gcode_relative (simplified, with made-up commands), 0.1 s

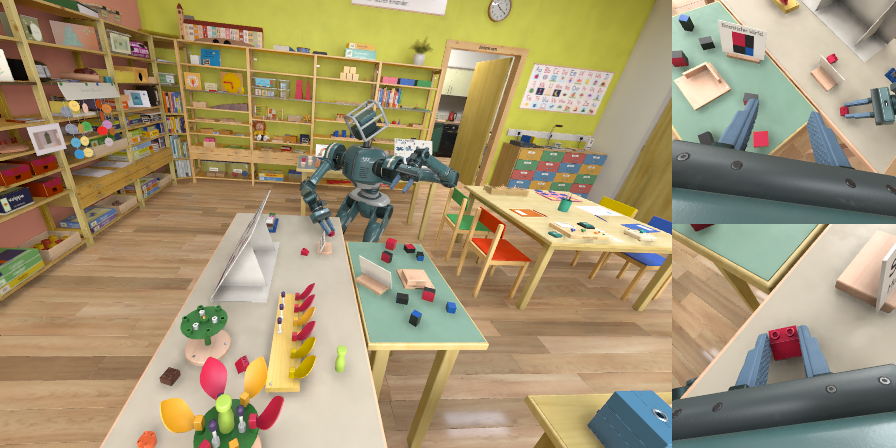R 538 134 23, 5 75 -66, 100 -6 1, 32. L 416 409 303, 74 -11 -67, -16 -99 -1, 56. Base. Camera 1610 866 695, -75 -49 -44, -58 81 9

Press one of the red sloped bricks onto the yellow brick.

T1 G91 G1 X0.0 Y0.0 Z0.0 A0.0 B-0.2 C0.0 S0.0
